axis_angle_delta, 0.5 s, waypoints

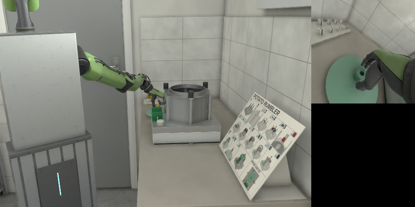R 346 -765 805, -5 -9 -99, -48 -87 10, 55, tips 15 12 124, 24 82 125, 7 82 125, -10 40 66. Base. Camera -1066 170 1360, 81 -51 -30, -54 -84 -2

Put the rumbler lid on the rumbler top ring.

position: 0.0 -0.1 -1.4; rotation: -0.10 -0.10 0.99 1.9; gripper: 5.6; thumb: 0.0 0.0 0.0; index: 0.0 0.0 0.0; middle: 0.0 0.0 0.0; ring: 0.0 0.0 -0.1
